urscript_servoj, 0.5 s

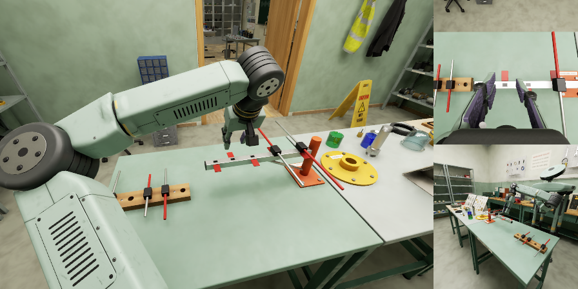R joints -44 111 64 116 87 98 100, 684 -129 988, 46 2 -89, 6 -100 0, 40. Torso joints 549. Base. Camera 243 -12 1295, 80 -11 -58, -14 -99 0
servoj([-0.7593, 1.9369, 1.1096, 2.0301, 1.5104, 1.7137, 1.7535])
rq_move(169)
set_torso([0.549])
set_base([0.000, 0.000, 0.0000])

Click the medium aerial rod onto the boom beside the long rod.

servoj([-1.0961, 1.8171, 1.0014, 2.1260, 1.4925, 1.7155, 1.9986])
set_base([0.000, 0.000, 0.0004])
